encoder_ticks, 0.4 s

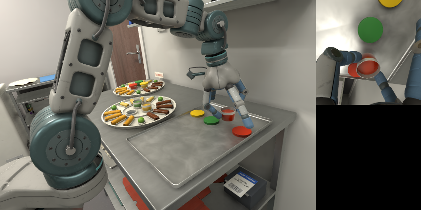R joints 40 -41 21 90 10 57 18, 641 -142 63, 18 -9 -98, 88 -43 20, 42, tips 0 -31 158, 114 0 146, 0 30 158, -114 0 146. Torso joints 469. Base. Camera 187 -472 320, 48 80 -37, 82 -56 -14
2507,1585,2293,3077,2158,2700,2250,42,0,-31,158,114,0,146,0,30,158,-114,0,146,469,0,0,2048

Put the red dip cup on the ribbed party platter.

2407,1487,2166,3217,2265,2725,2494,27,0,-28,157,114,0,146,0,26,156,-114,0,146,469,0,0,2048
